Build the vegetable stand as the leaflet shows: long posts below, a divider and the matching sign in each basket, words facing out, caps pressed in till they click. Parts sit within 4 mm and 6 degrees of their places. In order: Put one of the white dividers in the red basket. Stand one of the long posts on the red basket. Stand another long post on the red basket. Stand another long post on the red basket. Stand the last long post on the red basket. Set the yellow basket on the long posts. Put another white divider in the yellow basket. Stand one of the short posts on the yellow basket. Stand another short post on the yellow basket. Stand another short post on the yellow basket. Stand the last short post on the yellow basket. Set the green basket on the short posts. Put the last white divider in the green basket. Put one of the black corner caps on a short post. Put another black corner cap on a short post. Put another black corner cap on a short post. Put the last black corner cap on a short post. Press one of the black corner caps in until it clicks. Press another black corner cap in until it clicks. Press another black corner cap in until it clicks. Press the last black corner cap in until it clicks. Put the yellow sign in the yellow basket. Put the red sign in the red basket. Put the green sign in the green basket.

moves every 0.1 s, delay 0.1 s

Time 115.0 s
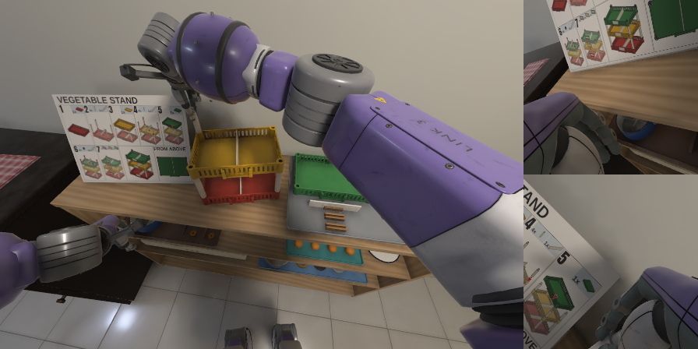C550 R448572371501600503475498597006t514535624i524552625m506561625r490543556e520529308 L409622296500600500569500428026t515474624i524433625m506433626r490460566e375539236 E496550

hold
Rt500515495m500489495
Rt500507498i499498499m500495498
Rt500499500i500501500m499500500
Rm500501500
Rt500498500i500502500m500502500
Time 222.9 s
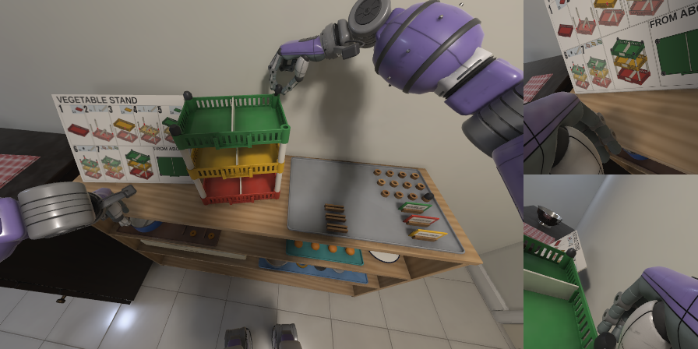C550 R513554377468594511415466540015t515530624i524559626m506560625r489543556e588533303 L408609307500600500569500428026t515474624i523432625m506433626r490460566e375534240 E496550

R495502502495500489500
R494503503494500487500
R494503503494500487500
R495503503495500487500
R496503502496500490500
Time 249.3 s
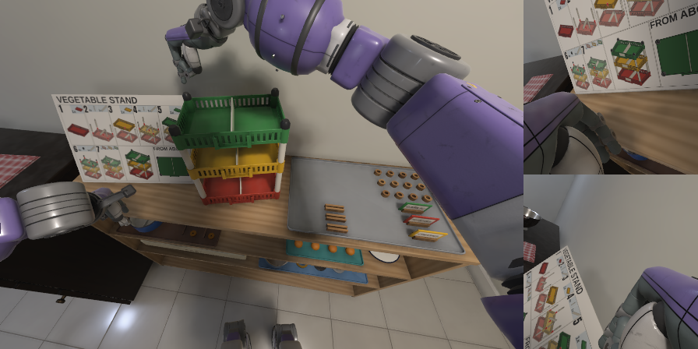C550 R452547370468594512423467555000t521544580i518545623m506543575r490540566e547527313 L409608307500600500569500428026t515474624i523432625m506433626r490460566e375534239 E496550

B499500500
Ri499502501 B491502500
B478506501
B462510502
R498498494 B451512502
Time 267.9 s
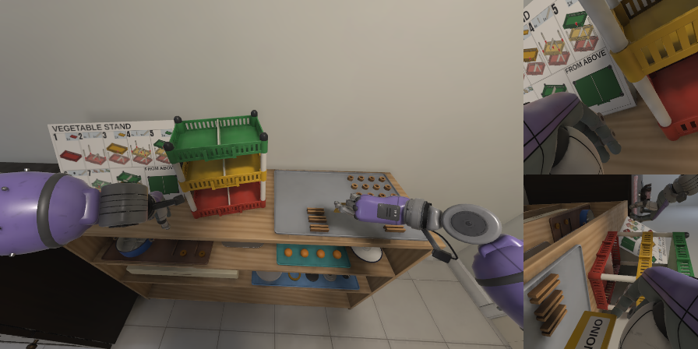C542 R560600333495559580400496497049t515503624i515588625m506544563r490542556e609580230 L430611327500600500549500413026t515474624i523432625m506433626r490460566e380536270 E511542

R453493516503497501500
R452493517503497501500
R451492515503497501500
R449491512502497501500
R448490510502497501500
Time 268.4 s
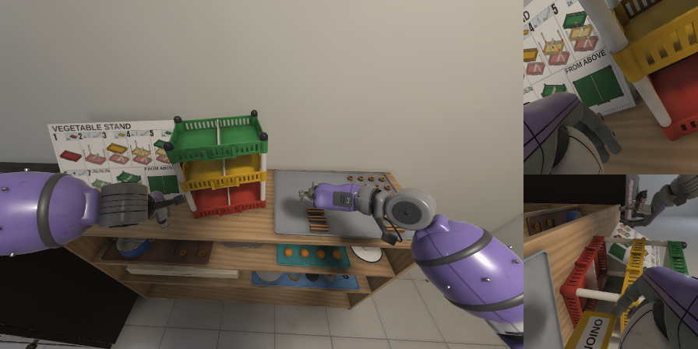C542 R534596341490555583400495491049t515503624i515588625m506544563r490542556e597588246 L430611327500600500549500413026t515474624i523432625m506433626r490460566e380536270 E511542

R449489507503498501500
R450489504503498501500
R450487502502497501500e465511521
R449487500502497501500
R449486497503497501500
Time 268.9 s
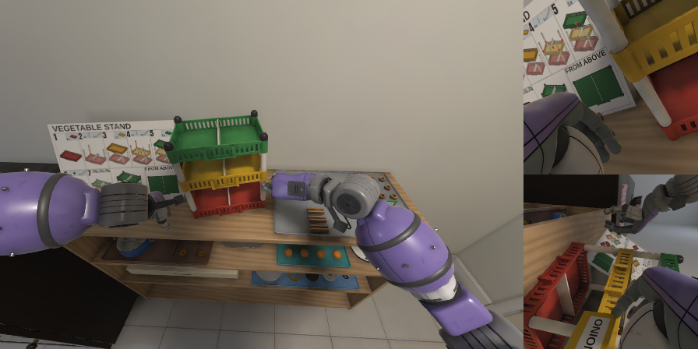C542 R507589345486551584401494487049t515503624i515588625m506544563r490542556e579594259 L430611327500600500548500413026t515474624i523432625m506433626r490460566e380536270 E511542

R450485494503498501500
R452483491503498501500
R455483489503497501500e477496518
R461486491502497501500e490488521
R470490496502498501500e493488519
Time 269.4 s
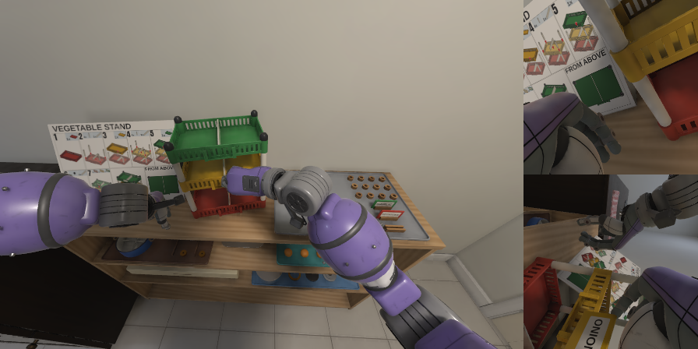C542 R482581341481547586402494482049t515503624i515588625m506544563r490542556e565593268 L430611327500600500548500413026t515474624i523432625m506433626r490460566e381537270 E511542

R481495505502498501500e492492513
R490500512
R496501511
R499501504
hold
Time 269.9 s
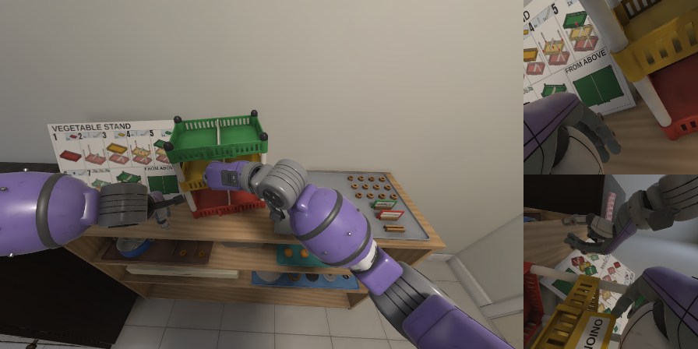C542 R474579344479545587402493480049t515503624i515588625m506544563r490542556e563590272 L430611327500600500548500413026t515474624i523432625m506433626r490460566e380536270 E511542

hold
hold
hold
R499500502501499500500
R498499504502499501500
R498499505502499501500
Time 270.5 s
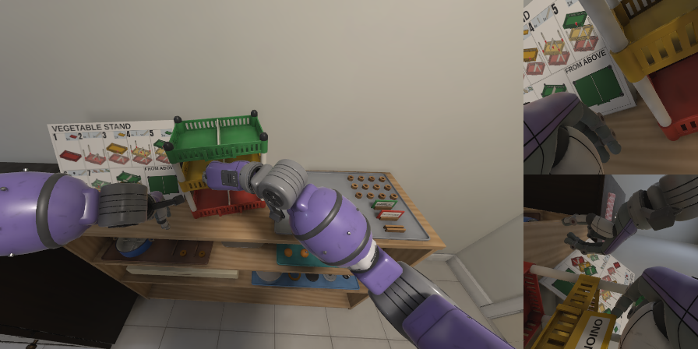C542 R474579344478544587402493479049t515503624i515588625m506544563r490542556e563590273 L430611327500600500548500413026t515474624i523432625m506433626r490460566e380536270 E511542

R498500505
R498501505
R499502504499500500500
R500502502498500499500
R500502502498500499500
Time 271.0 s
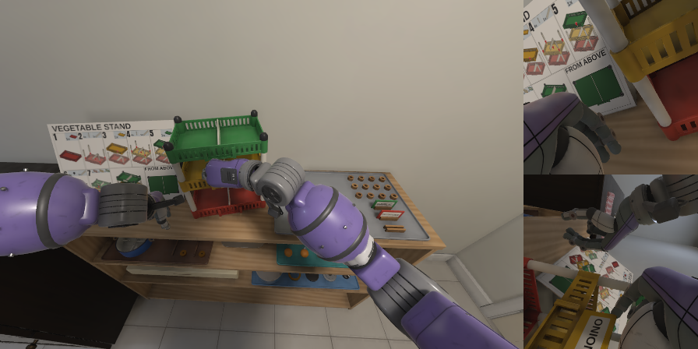C542 R473580346477544587403493478049t515503624i515588625m506544563r490542556e562589274 L430611327500600500548500413026t515474624i523432625m506433626r490460566e380536270 E511542

R501501501498500500500
R502501501497500500500
R502501502496500498500
R500502503495500496500
R498502503494501495500
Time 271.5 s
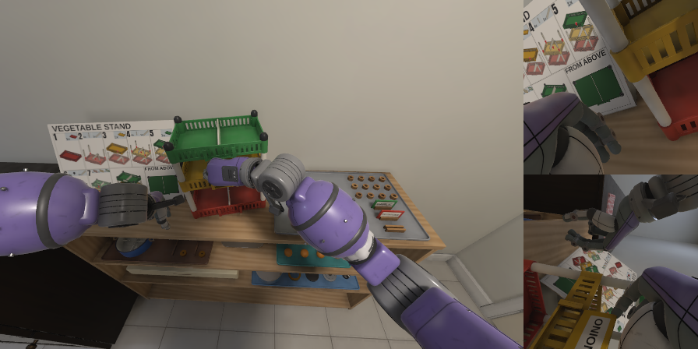C542 R474581347478549585402494479049t515503624i515589625m506544563r490542556e562587276 L430611327500600500548500413026t515474624i523432625m506433626r490460566e380536270 E511542

R497503502493501494500
R496503503492500494500
R497504503492500496500
R498504503492500498500
R499504503494500499500
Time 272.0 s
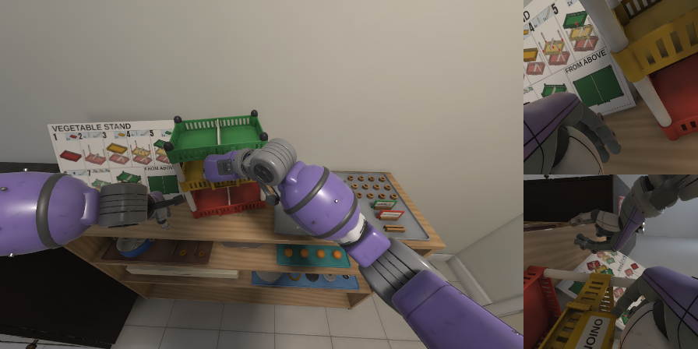C542 R472583348484561577402499480049t515503624i515589625m506544563r490542556e558582281 L430611327500600500548500413026t515474624i523432625m506433626r490460566e380536270 E511542

R500504501497500499500
R500506500
R500506499t502514500m500501499r500501500
R500505500
R500505500
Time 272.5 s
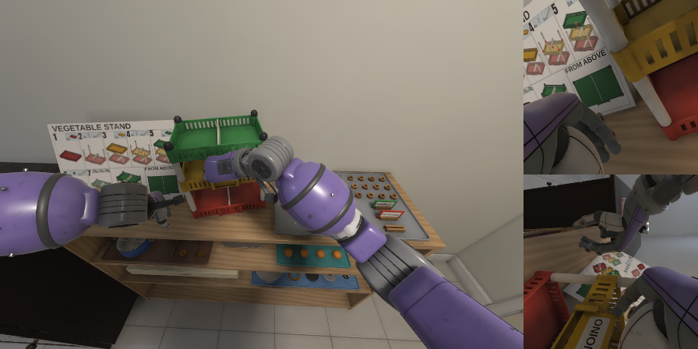C542 R472586349484565575402500480049t516503624i515589625m506545563r490543556e558582281 L430611327500600500548500413026t515474624i523432625m506433626r490460566e380536270 E511542

R500504500
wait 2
R500499500t499512500i500489500
Rt500505500i500495500
R500499500t500499500i500501500
hold
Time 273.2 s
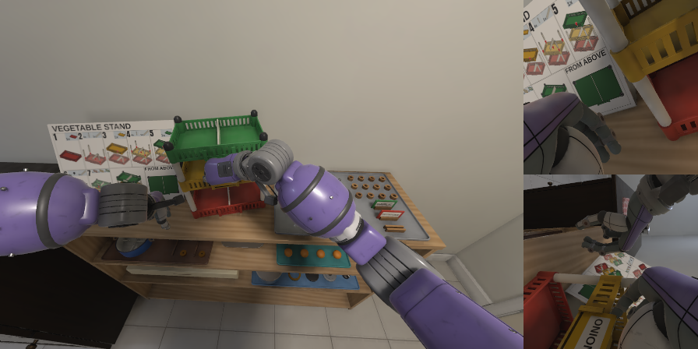C542 R472587349485565575402500480050t516502624i514589625m506545562r490543556e558583281 L430611327500600500548500413026t515474624i523432625m506433626r490460566e380536270 E511542

Rt500498500i500502500
Rt500498500i500502500
Rt500496500i500505500m500500501
Rt499491500i500510500m500499505r500498504
Rt499489499i501513499m500498507r500497506
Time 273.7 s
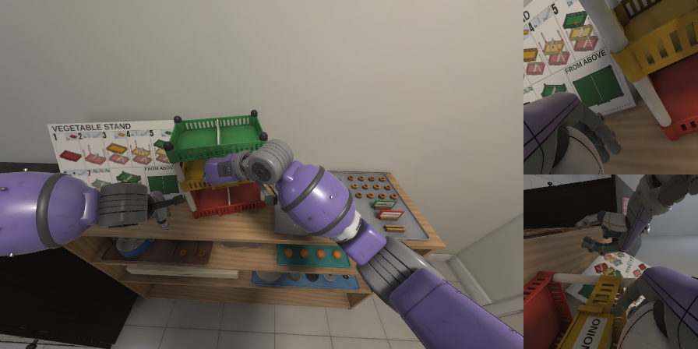C542 R472587349484565575402500480057t517498624i515594625m506545563r490543556e558583281 L430611327500600500548500413026t515474624i523432625m506433626r490460566e380536270 E511542

R500499499i501509498m500498507r500498507
R502496491m500500506r500499506
R506494483m500500505
R517495481
R530499484499501500500r500500501
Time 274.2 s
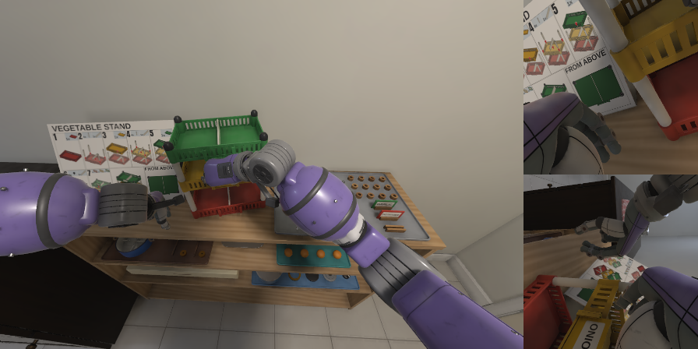C542 R474585344484564575402500480070t516488623i515603625m506544573r490540565e562584279 L430611327500600500548500413026t515474624i523432625m506433626r490460566e380536270 E511542

R542504489499502500500
R549508494499503500500r500500501e537507478
R552510498500503500500e537505476
R552511501500503500500
R551511504499503500500
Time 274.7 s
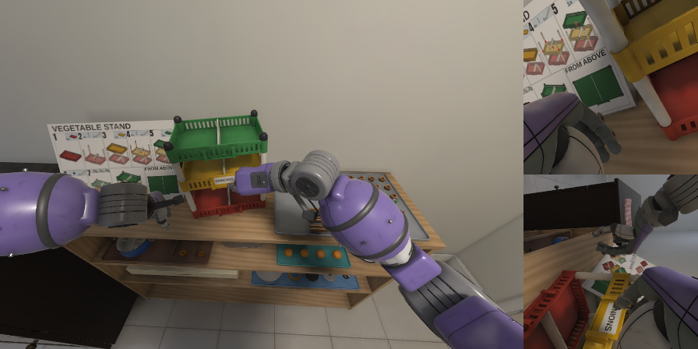C542 R498588340487565575401499484070t516488623i515602625m506543574r490540566e581586267 L430611327500600500548500413026t515474624i523432625m506433626r490460566e380536270 E511542

R551511504499503500500
R552512502
R552511500500502500500
R552510497500503500500
R552509494500503499500
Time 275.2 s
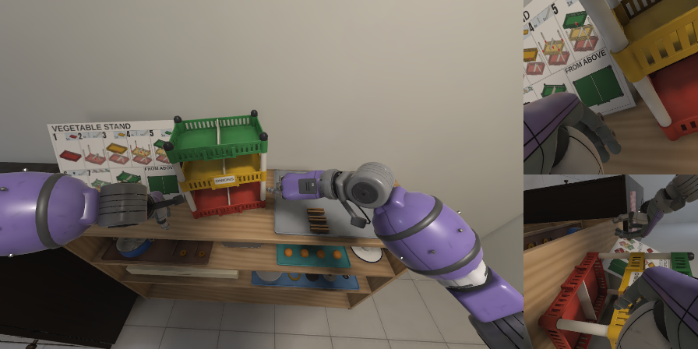C542 R525594341491565575401499488070t516488623i515602625m506543574r490540566e599582253 L430611327500600500548500413026t515474624i523432625m506433626r490460566e380536270 E511542

R551509494499503499500
R552510496499503500500
R552511498500503500500e517490474
R553511499500503500500
R552511499499503500500
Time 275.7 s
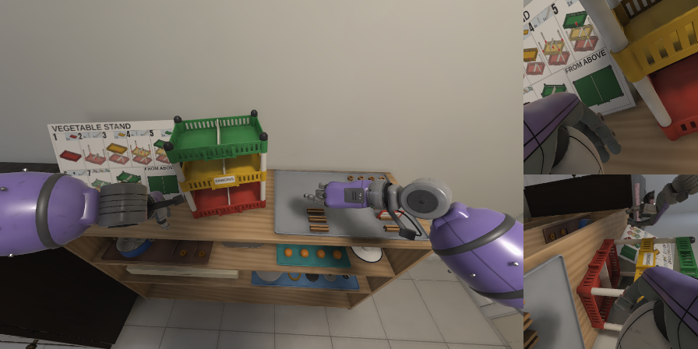C542 R553599338495566575400499494070t516488623i515602625m506543574r490540566e610576239 L430611327500600500548500413026t515474624i523432625m506433626r490460566e380536270 E511542

R553511499499503500500
R553511499500503499500
R553511499500503499500
R553511499500503500500
R551511499499503500500
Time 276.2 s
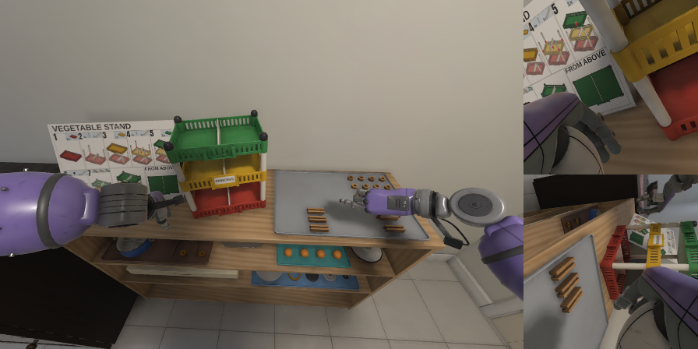C542 R581605338499566575400499499070t516488623i515602625m506543574r490540566e614572232 L430611327500600500548500413026t515474624i523432625m506433626r490460566e380536270 E511542

R551512500499503499500
R549512502500503499500
R544513503500503500500
R538515505500503500500
R526515507
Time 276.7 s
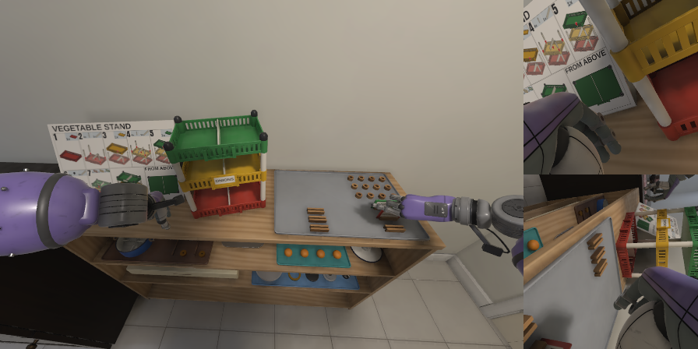C542 R606611338502567575400499504070t516488623i515602625m506543574r490540566e613573234 L430611327500600500548500413026t515474624i523432625m506433626r490460566e380536270 E511542

R513513508499501499500
R504509506499501499500
hold
hold
hold
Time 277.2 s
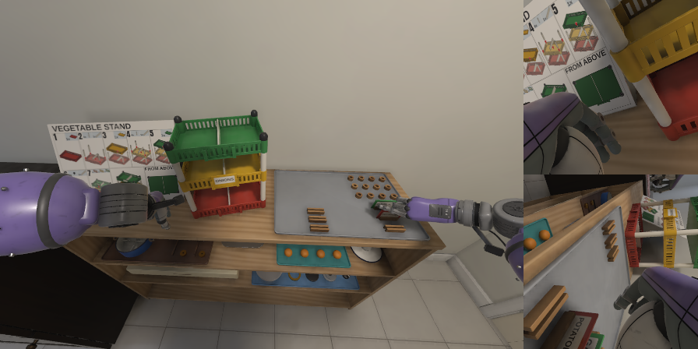C542 R612616341504567574400499505070t516488623i515602625m506543574r490540566e611575238 L430611327500600500548500413026t515474624i523432625m506433626r490460566e380536270 E511542

R501506501t500502501i500497501
R501512502t500508501i500492500
R500516503t500511501i500488500
R500515503t500513501i500490500
R499511502i500490500
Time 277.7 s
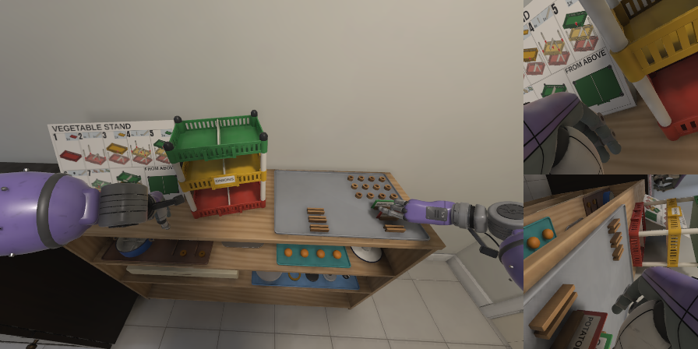C542 R612622342503567574400499505054t516498626i515591625m506543574r490540566e609577241 L430611327500600500548500413026t515474624i523432625m506433626r490460566e380536270 E511542

R500506501i499495500
Rt500494499i500496500
Rt501500501i501493500m500500498r500500498
Rt501508502i501489500m500500497r500500497
Rt500509502i501490500m500500497
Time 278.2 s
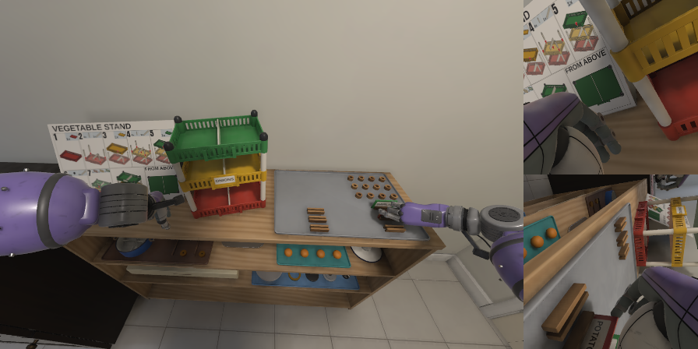C542 R612623342504567574400500505052t515498625i515585625m506543572r490540564e608577241 L430611327500600500548500413026t515474624i523432625m506433626r490460566e380536270 E511542

Rt500513501i501487500m500500497r500500497
Rt500512501m500500497r500500497
Rm500500497
Rm500500497r500500497
hold
Rm500500497r500501497
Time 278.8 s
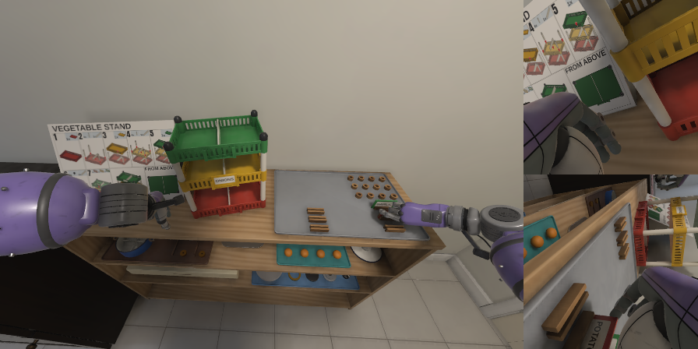C542 R612623342504567574400500505051t515499625i515585626m506544567r490540559e608577241 L430611327500600500548500413026t515474624i523432625m506433626r490460566e380536270 E511542

hold
R500496500m500500497r500501498
R500491500
R500485500e506493496
R499483500t501512501m500502499r500501499e507492495
R492483500501500501500e506494493
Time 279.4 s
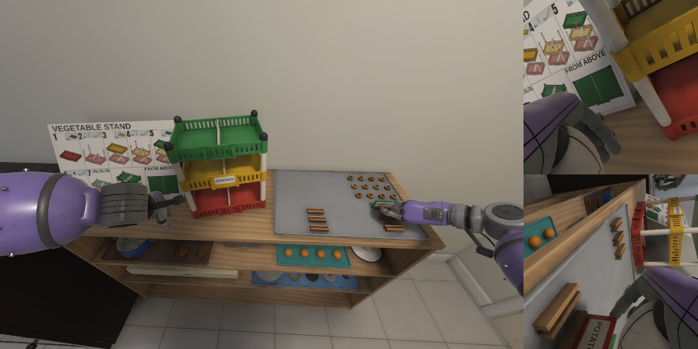C542 R612619342504567574400500505051t515499625i516585626m506544563r490542557e611575240 L430611327500600500548500413026t515474624i523432625m506433626r490460566e380537270 E511542

R482487499502499501500
R470491498502498501500
R458495498502498501500
R450497498503497501500
R448498497503497501500
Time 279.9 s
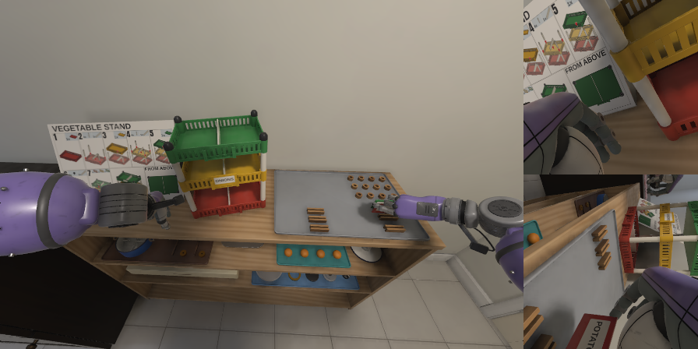C542 R594613341501564577400498503052t515499625i516585626m506545563r490542556e611576234 L430611327500600500548500413026t515474624i523432625m506433626r490460566e380536270 E511542

R447499497503497501500e497506494
R445500497503497501500
R447500497503497502500
R446500496503497502500
R448500497503497501500
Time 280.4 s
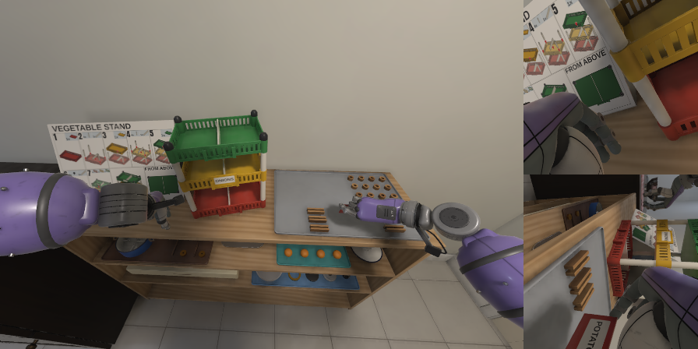C542 R569613340496561579400496498052t515499625i516585626m506546563r490542556e608581233 L430611327500600500548500413026t515474624i523432625m506433626r490460566e380536270 E511542

R446500497503496501500
R447499497503497501500
R446500496502497501500
R447500497502497501500
R446500497503497502500
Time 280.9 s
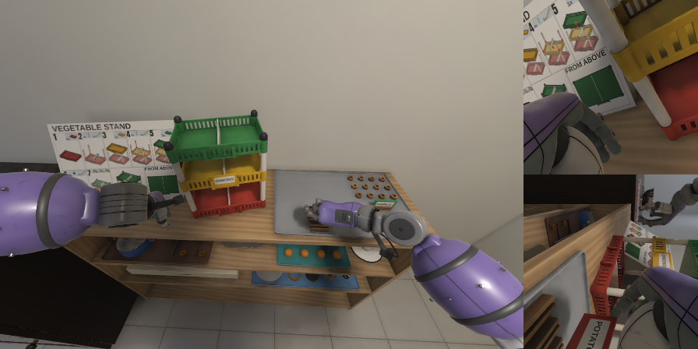C542 R540613338491557582400495492052t515499625i516585626m506546563r490542556e599589238 L430611327500600500548500413026t515474624i523432625m506433626r490460566e380536270 E511542

R446500497503497502500
R446501496503497501500
R446500497503497501500
R447500497503497501500
R447500497503497501500e461517508
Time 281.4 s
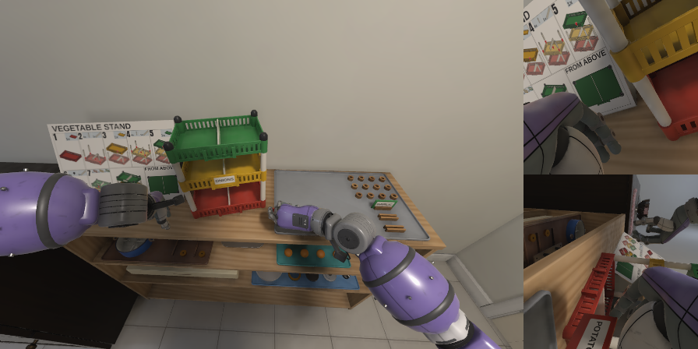C542 R511612337485552584401493487052t515499625i516585626m506546563r490542556e583599244 L430611327500600500549500413026t515474624i523432625m506433626r490460566e380536270 E511542

R447501497503497501500e459515507
R447501499502497501500e459512509
R450501502502497501500e462508511
R455502508503497501500e465504514
R461503512503497501500
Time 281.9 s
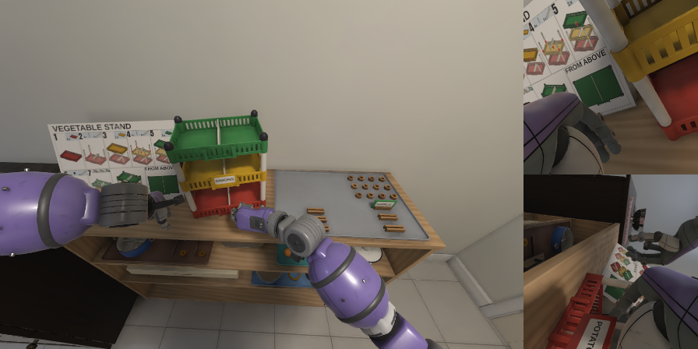C542 R483613338480547586402492481052t515499625i516585626m506546563r490542556e562604249 L430611327500600500548500413026t515474624i523432625m506433626r490460566e381537270 E511542

R475504515
R487504515
R496502510
hold
R500500500
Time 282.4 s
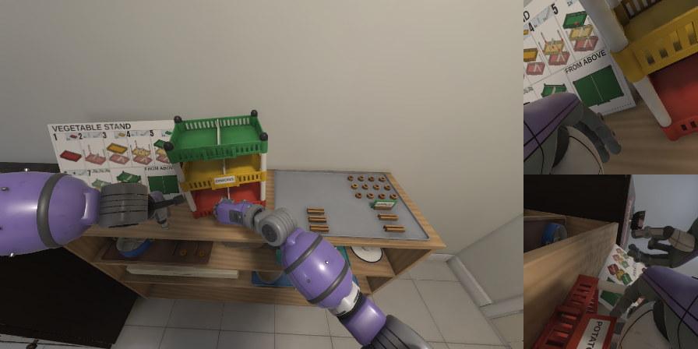C542 R474614344478546586402492479052t515499625i516585626m506546563r490542556e556603255 L430611327500600500548500413026t515474624i523432625m506433626r490460566e380536270 E511542

hold
hold
R498500501501499500500
R497500502502498500500
R496501504502499500500
R497501505
